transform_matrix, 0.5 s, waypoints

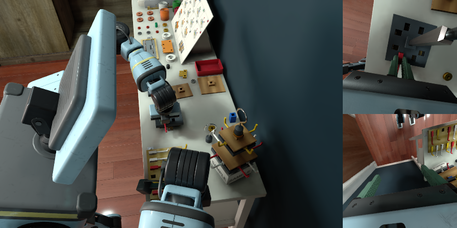R 388 -189 1182, 0 0 -100, 0 100 0, 110. L 382 338 903, 0 29 -96, 100 0 0, 11. Base. Camera 342 -451 1837, 6 66 -75, 99 -13 -3
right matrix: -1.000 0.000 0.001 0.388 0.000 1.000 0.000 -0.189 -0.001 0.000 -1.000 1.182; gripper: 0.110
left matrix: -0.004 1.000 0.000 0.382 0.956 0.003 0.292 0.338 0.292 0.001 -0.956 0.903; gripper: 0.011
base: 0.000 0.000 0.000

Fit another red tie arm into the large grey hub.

left matrix: -0.006 1.000 0.000 0.382 0.956 0.006 0.293 0.338 0.293 0.002 -0.956 0.906; gripper: 0.023
